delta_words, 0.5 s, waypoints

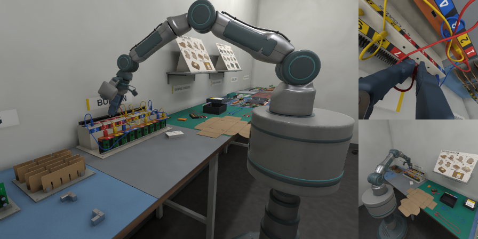R -330 219 926, -39 92 1, -7 -2 -100, 9. Base. Camera 1177, 0 27 96, 100 0 0

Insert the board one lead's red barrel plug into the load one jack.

R left 2 down 9 away 1 tipaway 0 close 9 B500500500
